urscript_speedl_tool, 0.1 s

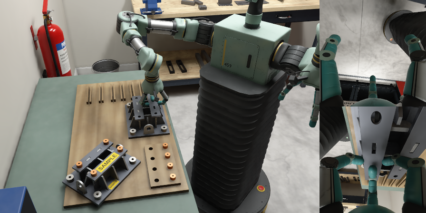R -35 805 1115, 0 98 21, -95 -6 30, 23, tips 0 -29 134, 24 17 134, 0 0 123. L 458 567 760, 0 100 0, -76 0 65, 142, tips 0 82 147, 71 -41 147, -71 -41 147. Base. Camera 1753, 0 60 80, 100 1 0

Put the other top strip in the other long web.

speedl(in_tool([0.006, 0.001, 0.025, 0.00, 0.00, 0.00]), a=5) # right
rq_move(241) # right
set_thumb([0.000, 0.000, 0.000]) # right
set_index([0.000, 0.000, 0.000]) # right
set_middle([0.000, 0.000, 0.000]) # right
speedl(in_tool([0.000, 0.000, 0.000, 0.00, 0.00, 0.00]), a=5) # left
rq_move(0) # left
set_thumb([0.000, 0.000, 0.000]) # left
set_index([0.000, 0.000, 0.000]) # left
set_middle([0.000, 0.000, 0.000]) # left
set_base([0.000, 0.000, 0.00])
